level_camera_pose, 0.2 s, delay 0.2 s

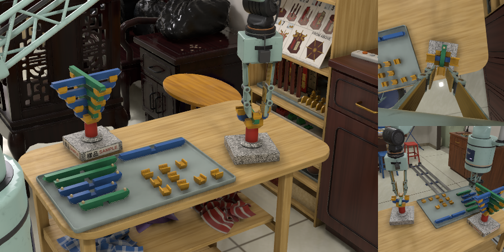R 206 743 1694, 0 100 0, 99 0 17, 36. Base. Camera 923, 0 43 90, 100 1 0
R552686674500600500599500517036 B500500500

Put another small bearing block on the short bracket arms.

R544677671500600500598500519036
